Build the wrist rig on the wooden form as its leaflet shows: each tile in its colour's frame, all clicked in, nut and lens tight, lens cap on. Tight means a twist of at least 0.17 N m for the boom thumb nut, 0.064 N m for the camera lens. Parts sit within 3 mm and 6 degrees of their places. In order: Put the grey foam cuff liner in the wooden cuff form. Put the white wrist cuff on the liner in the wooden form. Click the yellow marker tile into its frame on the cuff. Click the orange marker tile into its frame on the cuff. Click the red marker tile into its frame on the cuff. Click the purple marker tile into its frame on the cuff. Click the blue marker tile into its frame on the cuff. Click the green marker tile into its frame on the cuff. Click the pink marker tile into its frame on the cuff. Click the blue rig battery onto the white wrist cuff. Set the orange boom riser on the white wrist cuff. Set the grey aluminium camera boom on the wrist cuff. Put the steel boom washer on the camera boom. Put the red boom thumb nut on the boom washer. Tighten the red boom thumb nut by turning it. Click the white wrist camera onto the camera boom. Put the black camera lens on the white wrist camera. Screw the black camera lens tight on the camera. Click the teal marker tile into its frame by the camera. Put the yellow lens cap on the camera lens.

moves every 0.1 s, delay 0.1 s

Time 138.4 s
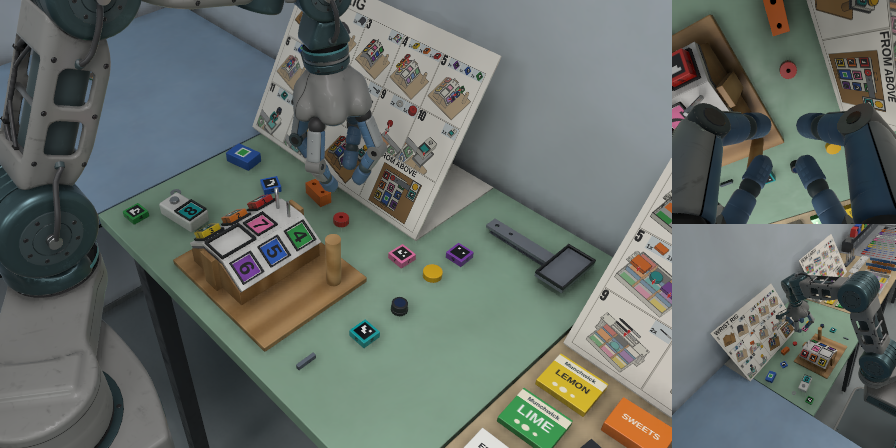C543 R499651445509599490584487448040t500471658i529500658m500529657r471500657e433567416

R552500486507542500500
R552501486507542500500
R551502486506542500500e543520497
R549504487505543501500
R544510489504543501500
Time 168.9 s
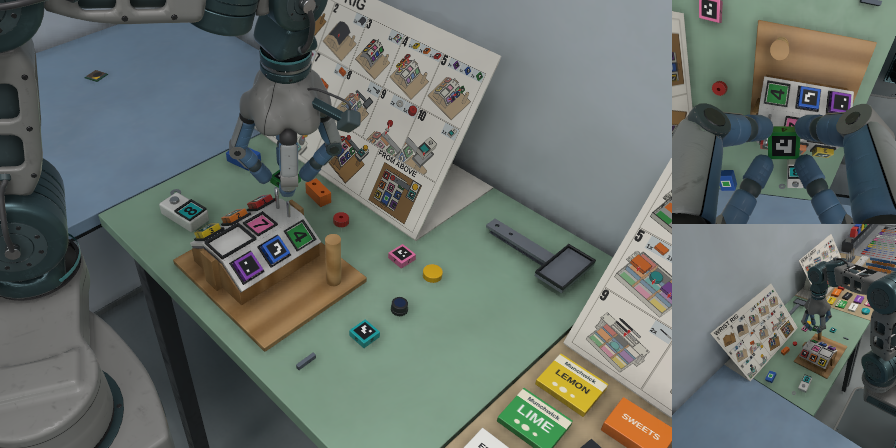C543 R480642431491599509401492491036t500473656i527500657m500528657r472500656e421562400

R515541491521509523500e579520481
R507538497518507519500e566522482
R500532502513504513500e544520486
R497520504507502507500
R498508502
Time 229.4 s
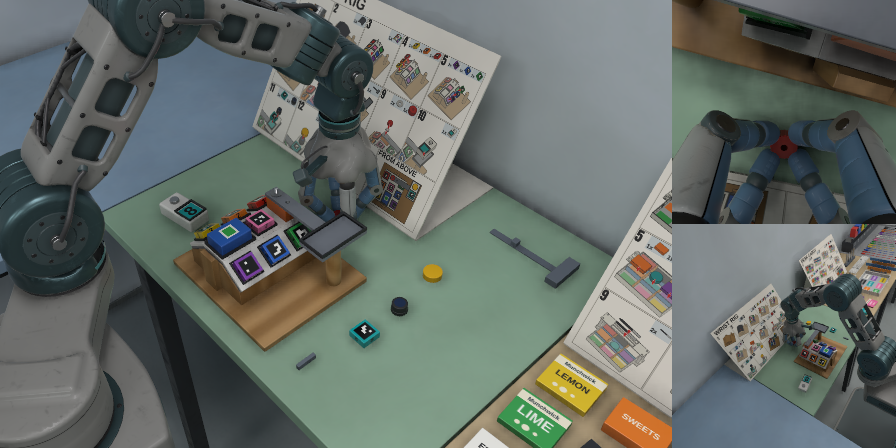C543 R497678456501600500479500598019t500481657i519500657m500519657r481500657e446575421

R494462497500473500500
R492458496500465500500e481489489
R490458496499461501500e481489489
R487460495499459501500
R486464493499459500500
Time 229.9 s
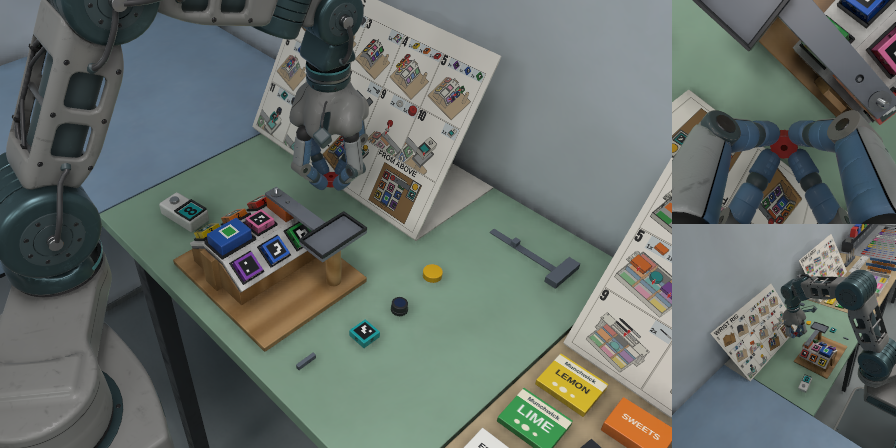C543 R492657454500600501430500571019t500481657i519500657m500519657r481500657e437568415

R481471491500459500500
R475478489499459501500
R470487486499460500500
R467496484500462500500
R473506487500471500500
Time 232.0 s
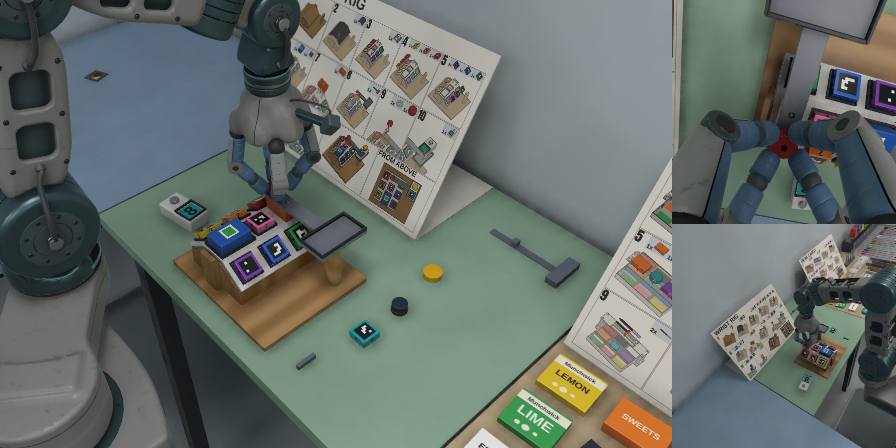C543 R473655445499600500402499480019t500481657i519500657m500519657r481500657e421561405

R500501500500546500500
R500501500500553500500
R500501500500556500500e495503503
R500501499500557500500
R500501499500557500500
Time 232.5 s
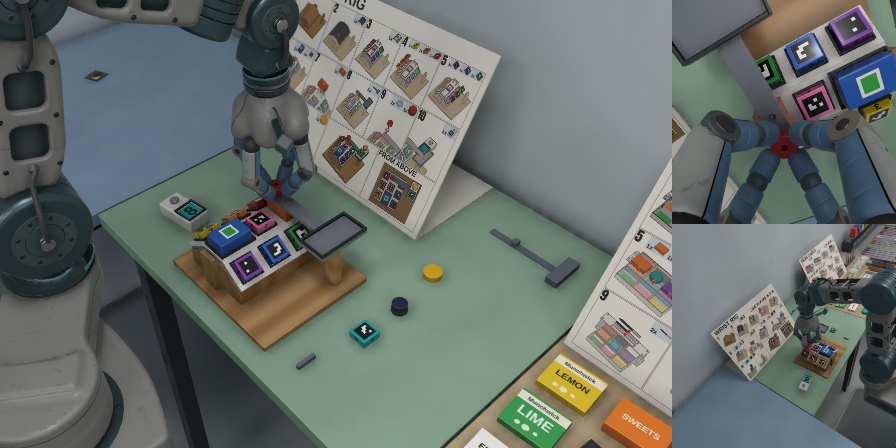C543 R473655445500600501419499559019t500481657i519500657m500519657r481500657e419562405

R501501500499556500500
R500501500499556500500
R500501500500556500500
R500501500500556500500
R500501500500556500500
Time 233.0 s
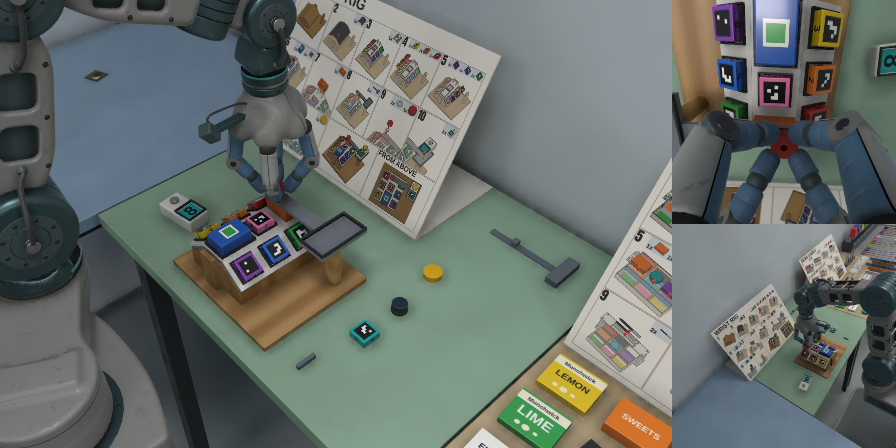C543 R473655445501600500511500599019t500481657i519500657m500519657r481500657e418562406

R500501500500556500500
R500501500500556500500r515499492
R501501500500557500500
R501501500500557500500
R500501500500556500500
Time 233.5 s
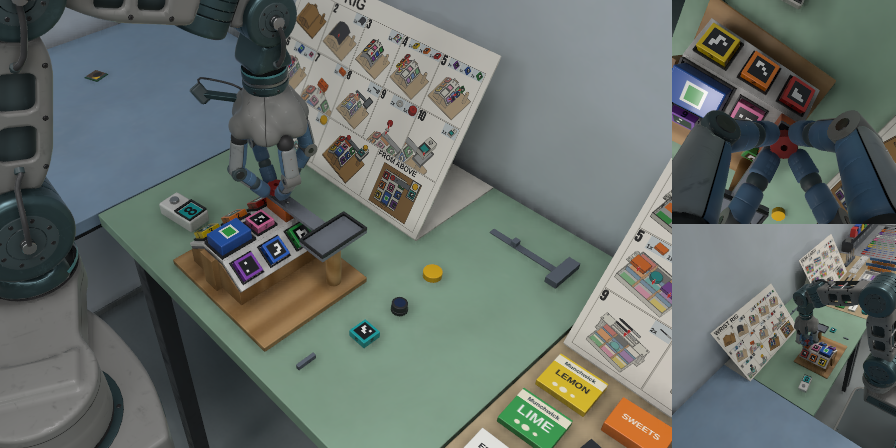C543 R473655445501600499592500540019t500481657i519500657m500519657r481500657e418563407

R500501500500556499500
R500501500500556499500
R500501500501556500500e498504501
R501501499501556500500
R501501499500556500500
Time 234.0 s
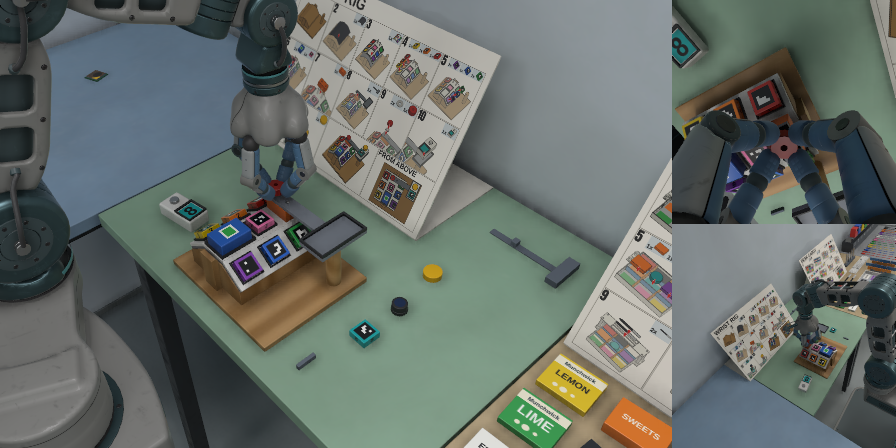C543 R473655445500600499580499440019t500481657i519500657m500519657r481500657e418564407

R501501500500556500500
R501501500500556500500
R500501500500556499500
R500501500500555500500
R500501499500549500500
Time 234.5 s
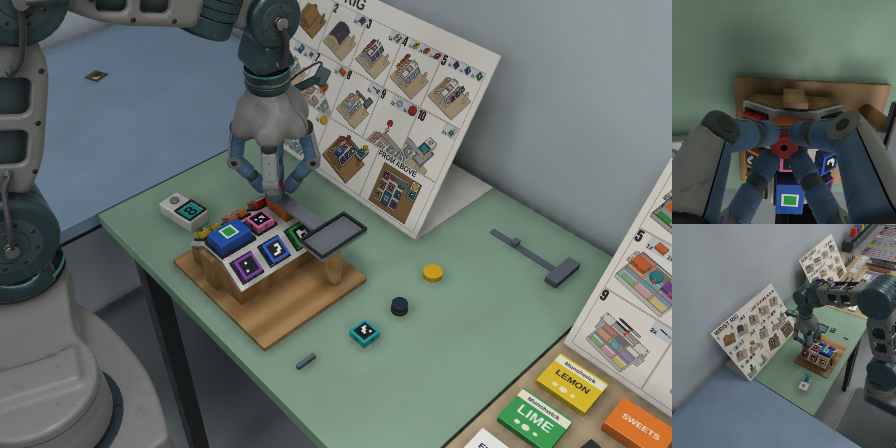C543 R473655445499600499488499401019t500481657i519500657m500519657r481500657e418564407

R501501499500540500500
R500501500500524500500
hold
hold
hold
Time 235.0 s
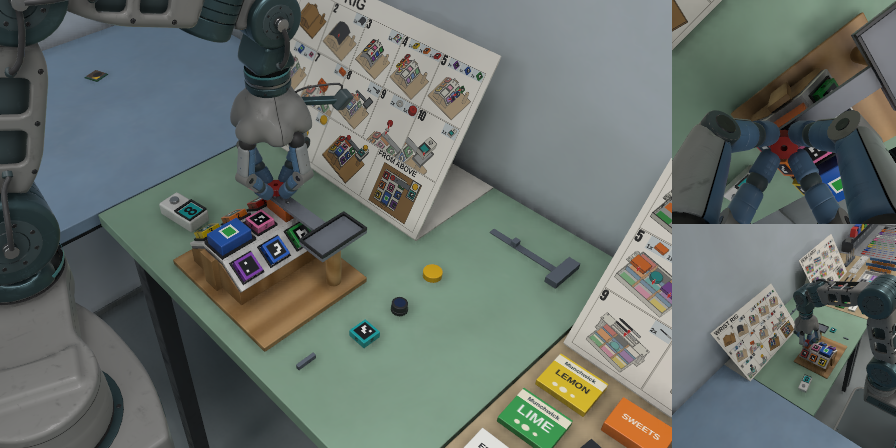C543 R473655445499600500435499424019t500481657i519500657m500519657r481500657e418564407

R500500499500499499500t500504499i493499497m500492497r507499497
R500499499t500501500i499500500m500501500r499500500
Rt500498500i502500500m500502500r498500500
R500499500t500496500i504500500m500504500r496500500
R500498500t500493500i507500500m500507500r494500500
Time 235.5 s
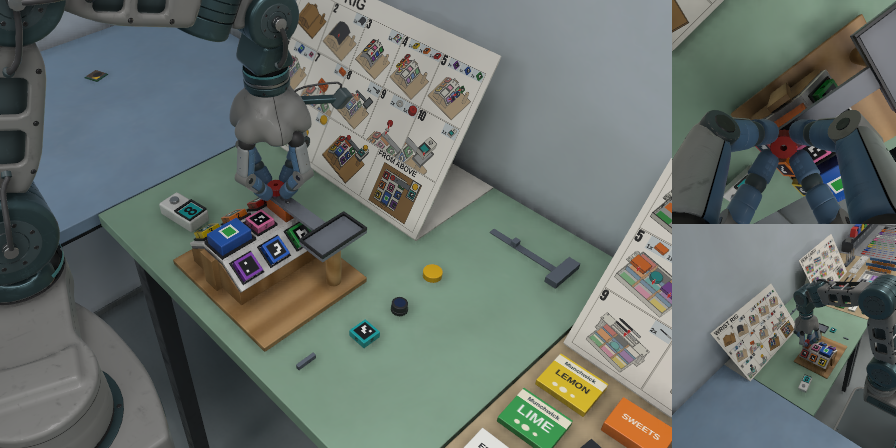C543 R473655445500600500435500424023t500479657i521500657m500521657r479500657e418564407

R500496500500497500500t500493500i507500500r493500500
R500497500500484500500t500496500r495500500
R500499500500468500500r498500500
R500500500500455500500
R501500500500447500500
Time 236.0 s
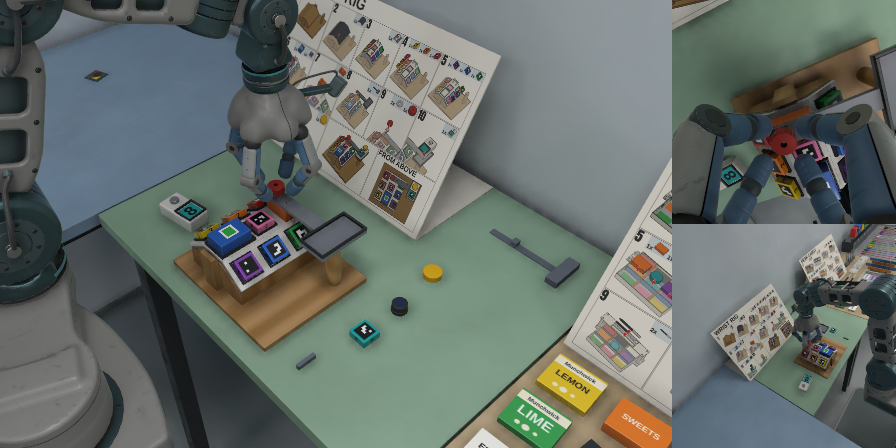C543 R473654445500600500464500407036t500472657i528500657m500527657r472500657e417563407

R501500500500444500500e499502501
R500500500500444500500
R499500500500443500500
R501500500500443500500
R501500500500444500500
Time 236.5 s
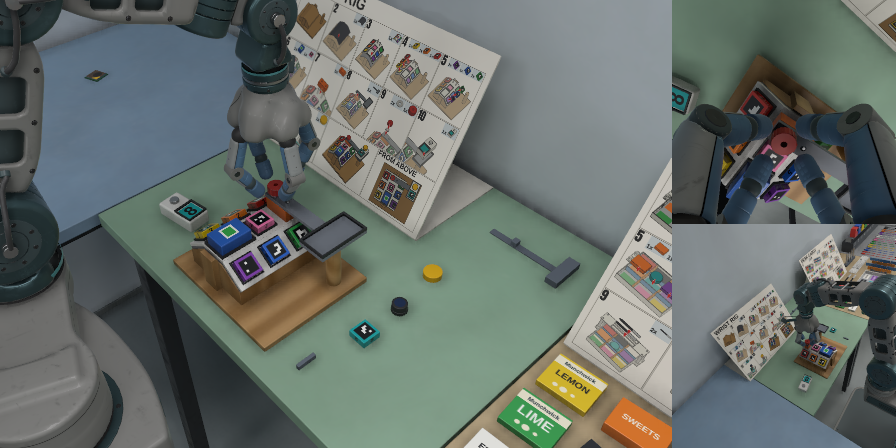C543 R473654445500600500563500422036t500472657i528500657m500528657r472500657e417564407

R500500499500444500500
R500500500500443500500
R500500500499444500500
R500500500499444500500
R500500500500443501500
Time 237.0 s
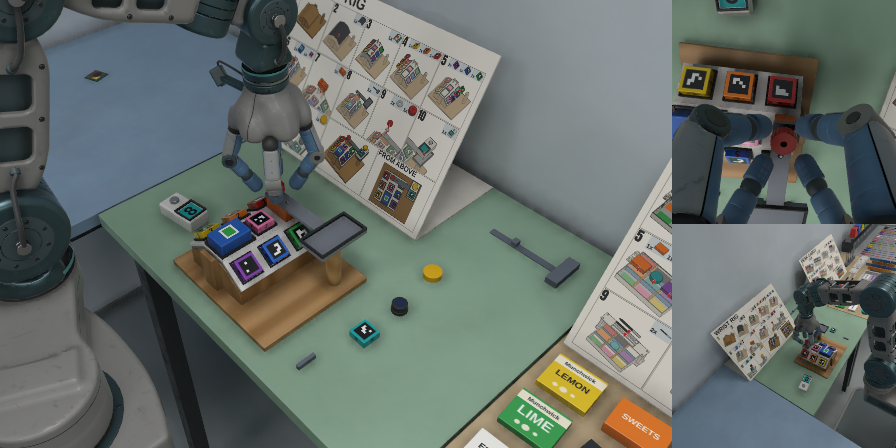C543 R473654445501600500599500516036t500472657i528500657m500528657r472500657e418563406

R500500500500443501500e500502501
R500500500500444500500
R499500500500444500500
R501500500500444500500
R501500500499444500500
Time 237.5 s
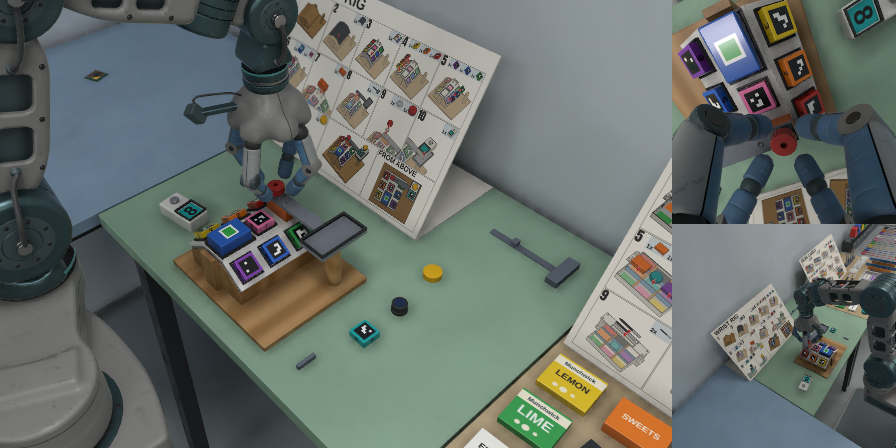C543 R473654445500600500534500594036t500472657i528500657m500528657r472500657e418563406

R499500500499443500500
R500500500500443500500
R501500500500444500500
R500500500500444500500
R500500500500444500500
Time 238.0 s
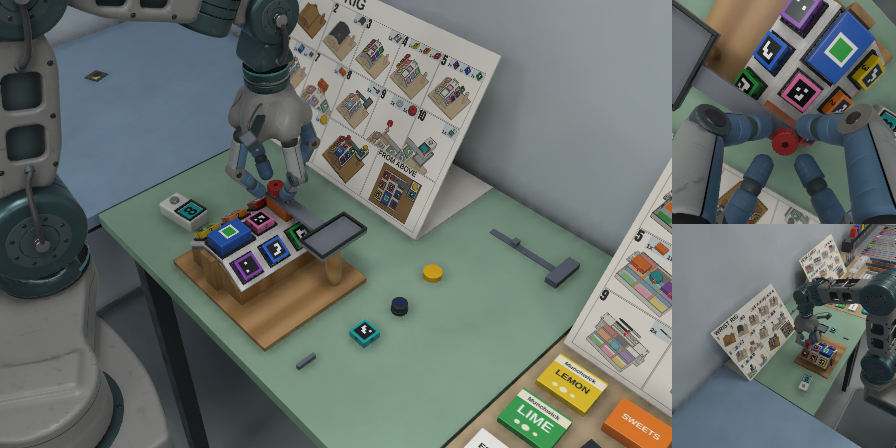C543 R473654445500600500435500576036t500472657i528500657m500528657r472500657e419562406

R500500499500443500500e499500500
R500500499500444500500
R499501500500451500500
R501503500500460500500
R500502500500476500500
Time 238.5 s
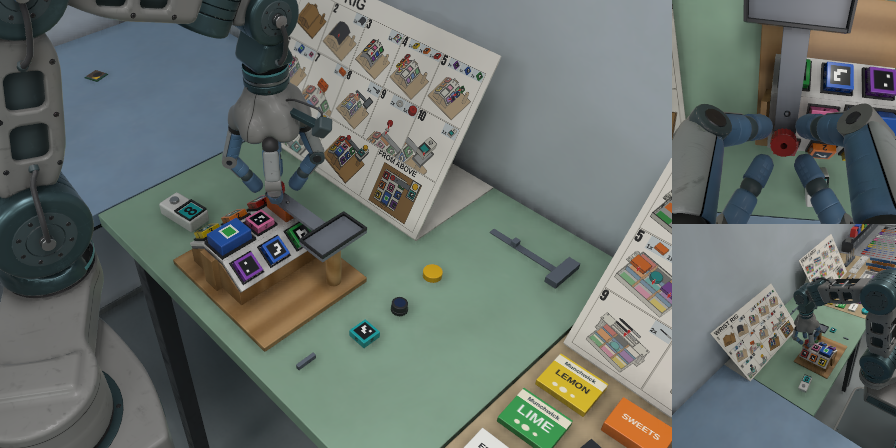C543 R473654445500600500401500487036t500472657i528500657m500528657r472500657e420561405

hold
R500500500
hold
hold
hold
Rt500511500i489500500m500488500r511500500
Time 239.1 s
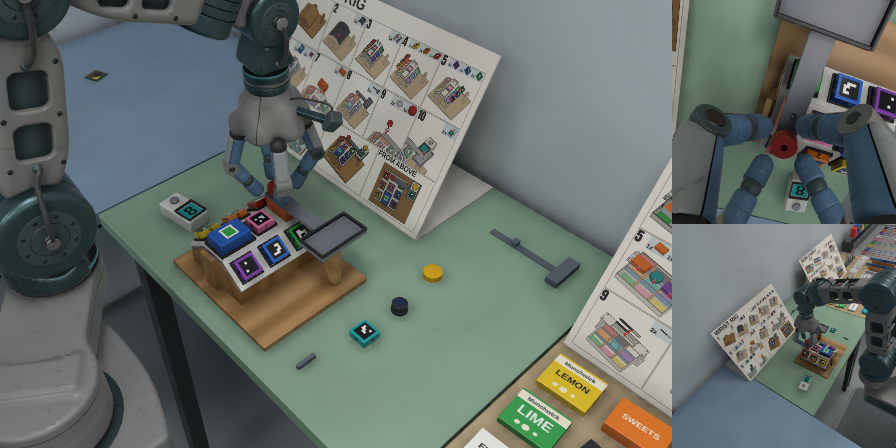C543 R473655445500600500403500474036t500472657i528500657m500528657r472500657e420561405

R499500500
Rt500510500i489500500m500492500r511500500
Rt500502498i497500498m500496497r504500498
Rt500506496i492500495m500490494r509500494
R500500500500503500500t500509494i487500492m500485491r514500491
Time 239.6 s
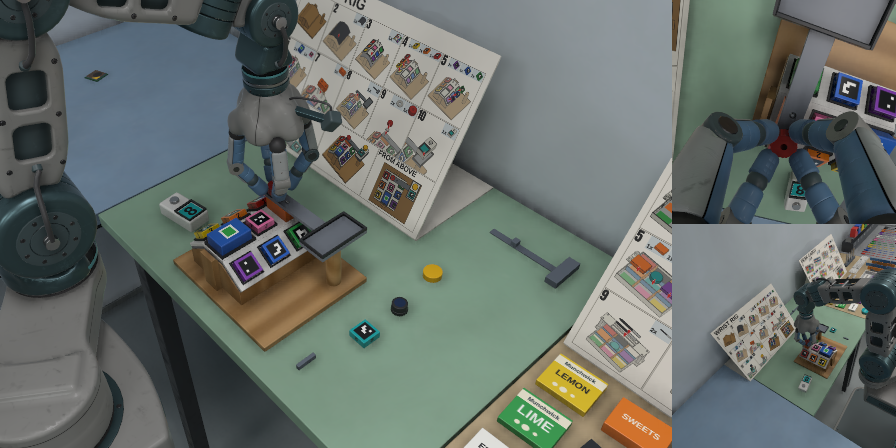C543 R473655445500600500403500474021t500480658i520500658m500520658r480500659e420561405

R500499500500516500500m500486493
R500499500500532500500t500508496i489500494r513500494
R500499500500546500500r512500494
R500499500500553500500
R500500500500556500500
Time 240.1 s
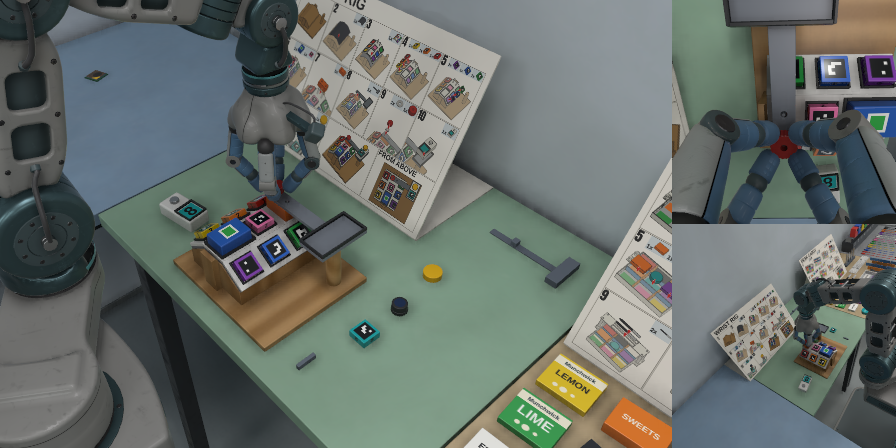C543 R473655445500600500400500507019t500481656i519500656m500519657r481500656e420561405

R500500500500557500500
R500499500500557500500
R500499500500557500500
R500499500500557500500e496503503
R500500500500556500500
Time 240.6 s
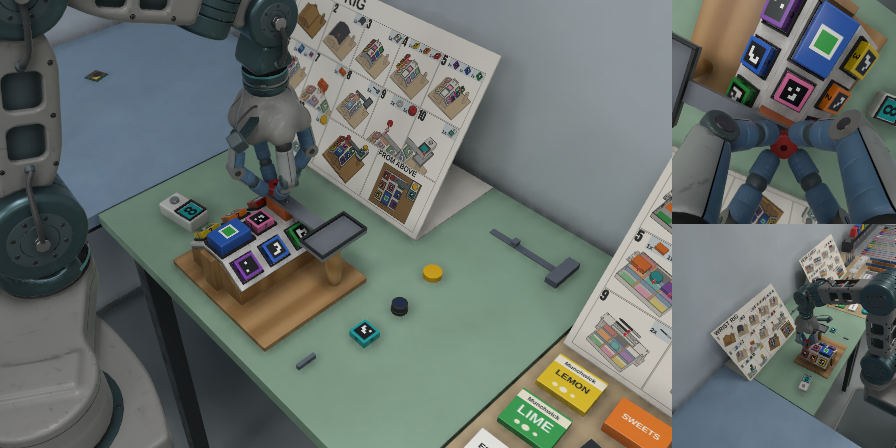C543 R473655445500600500466500594019t500481656i519500656m500519657r481500656e419562406

R500500499500556500500
R501499499500557500500
R500499500500557500500
R499499500500557500500
R500500500500557500500
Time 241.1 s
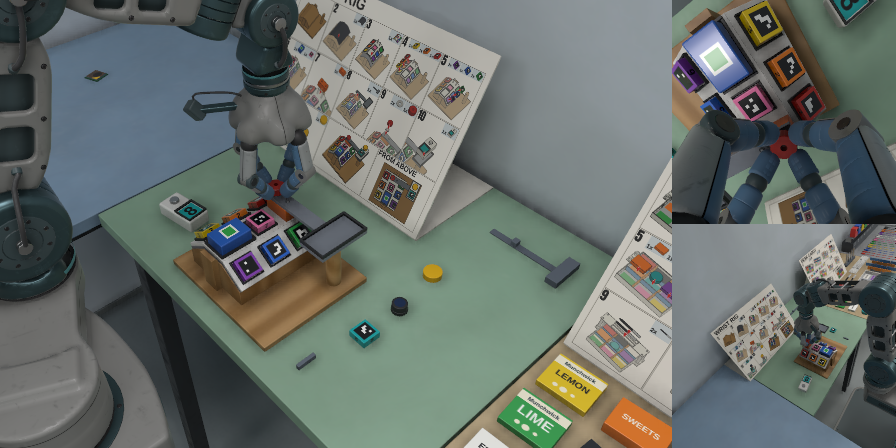C543 R473655445500600500566500575019t500481656i519500656m500519657r481500656e418563406

R500500500500556500500
R500499500500556500500
R500499500500557500500
R500500500501557499500
R500500500501557499500
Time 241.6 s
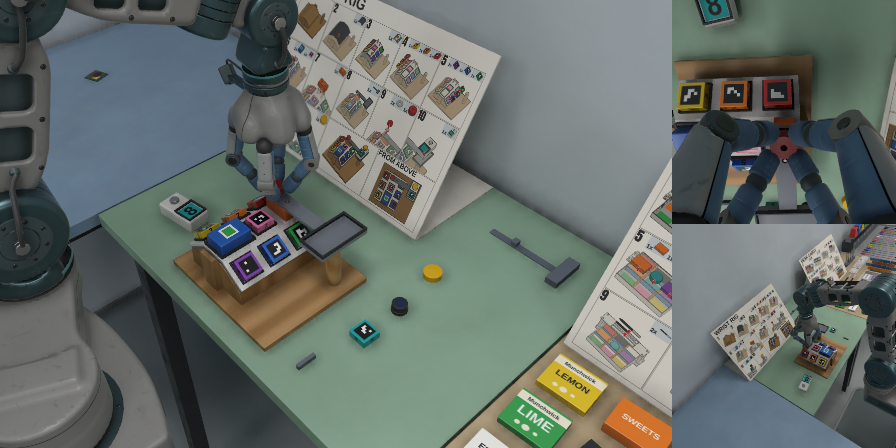C543 R473655445500600499598500479019t500481656i519500656m500519657r481500656e418563407

R500499499500556500500
R500499499500556500500
R500499500500557500500e497503500
R500499500501557500500
R500500500501557500500
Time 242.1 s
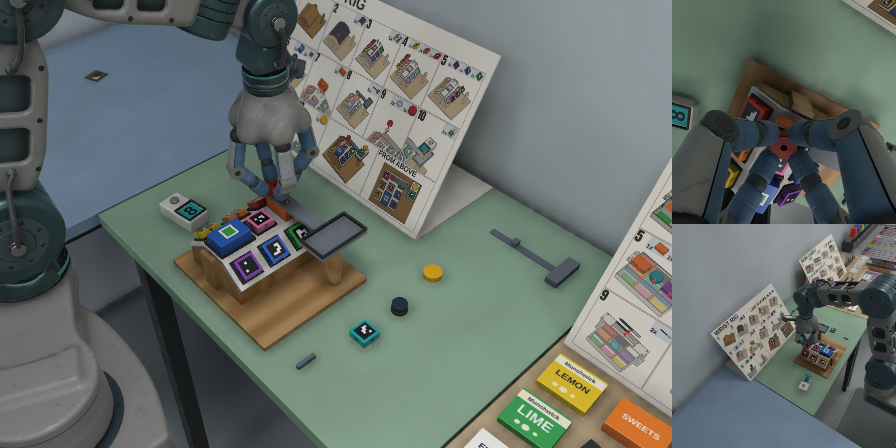C543 R473655445500600499529499404019t500481656i519500656m500519657r481500656e418564407

R500500500500555500500
R500499500500549500500
R500499500500541499500
R500500500500524500500
R500500500500508500500
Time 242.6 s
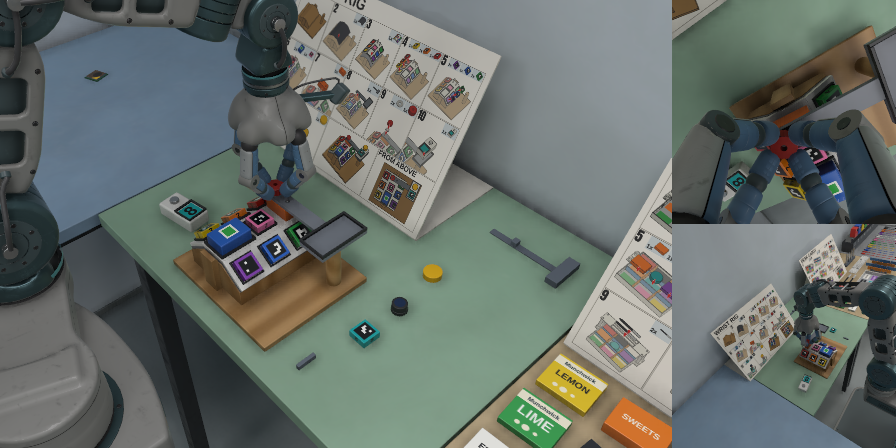C543 R473655445500600500440500420019t500481656i519500656m500519657r481500656e417564407

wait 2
Rt500506497i492499496m500490495r509499495
Rt500502499i497500499m500497499r503500499
Rt500499500i501500500m500501500r499500500
Rt500497500i503500500m500503500r497500500
Rt500495500i505500500m500505500r495500500
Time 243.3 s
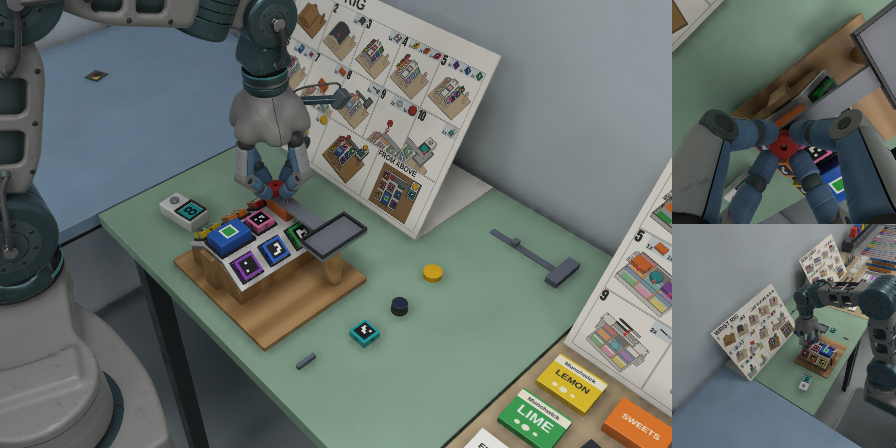C543 R473655445500600500434500425022t500479657i521500657m500521657r479500657e417564407

Rt500493500i507500500m500507500r494500500
Ri505500501
Rt500497501
hold
Ri501500500
Ri501500500
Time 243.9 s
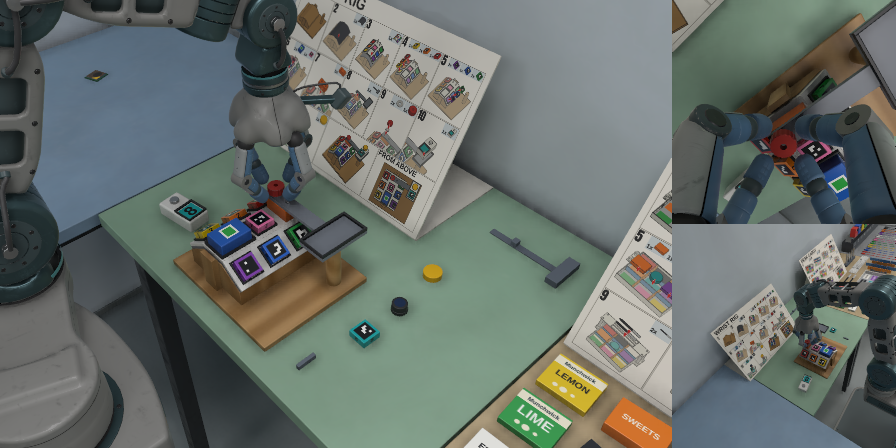C543 R473655445500600500434500425037t500472658i527500657m500528657r473500657e417564407

R500498500
R500497500500497500500
R500497500500484500500r499500501
R500499500500468500500
R500500500500455500500
R500500500500447500500
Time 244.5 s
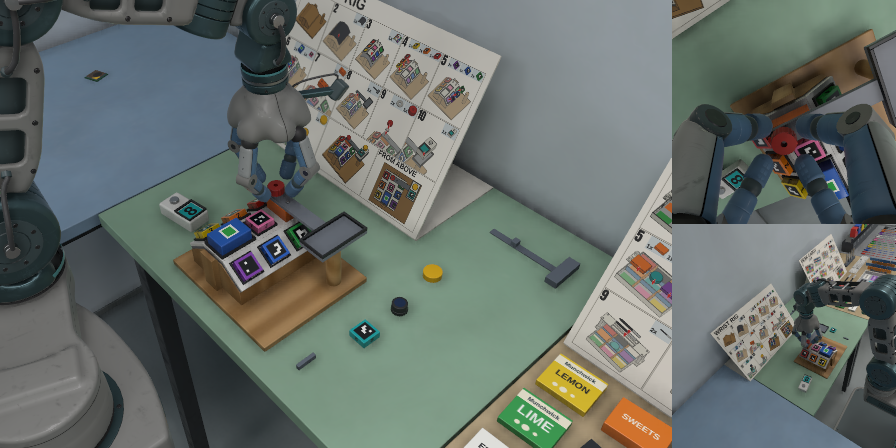C543 R473654445500600500455500411037t500472658i528500657m500528657r472500658e417563406

R500500500499444500500e499501501
R500500499499443500500
R500499500500443500500
R501500500500444501500
R501500500500444501500
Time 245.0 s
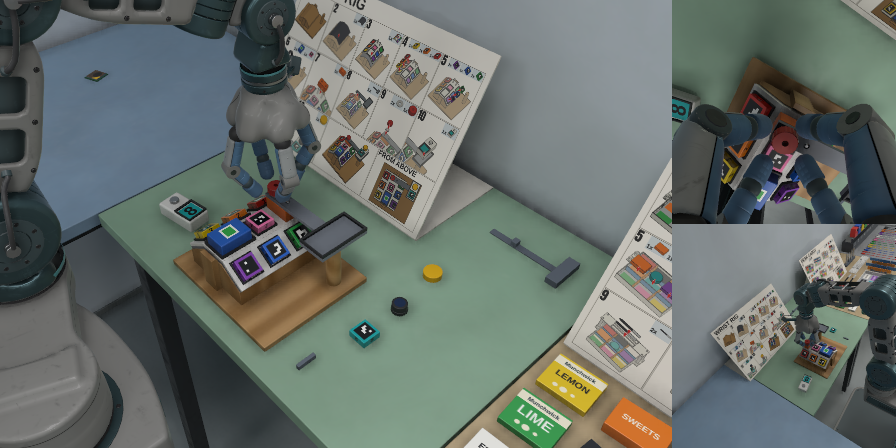C543 R473654445501600500553500415037t500472658i528500657m500528657r472500658e417563406

R500500500500443500500
R500500500500443500500
R500500500500444500500e499501501
R500500500499444500500
R499500499499443500500
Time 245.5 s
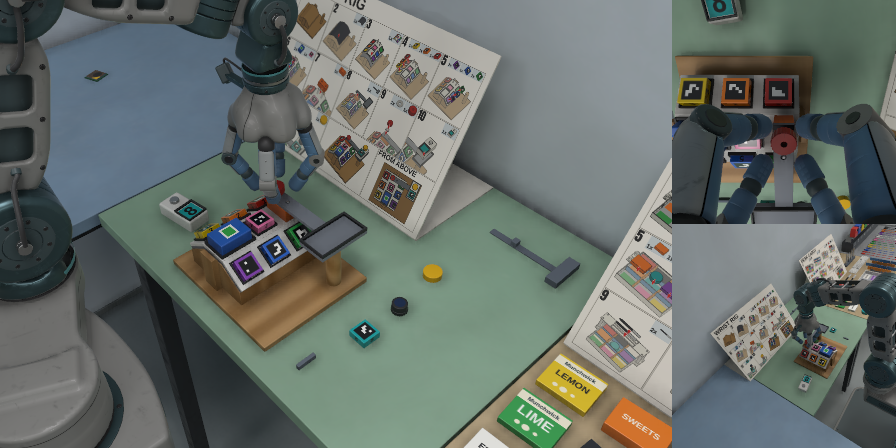C543 R473654445500600500600500505037t500472658i528500657m500528657r472500658e418563406

R501500500500443500500
R501500500500444500500
R500500500500444500500
R499500500499444500500
R500500500499443500500
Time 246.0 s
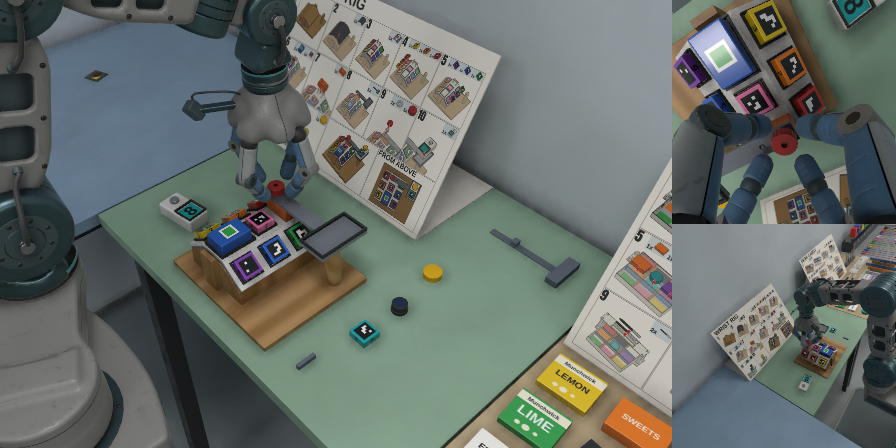C543 R473654445500600500544500590037t500472658i528500657m500528657r472500658e418562406

R500500500500443500500
R500500500500444500500e500501500
R500500500499444500500
R499499500499443500500
R501499500500443500500
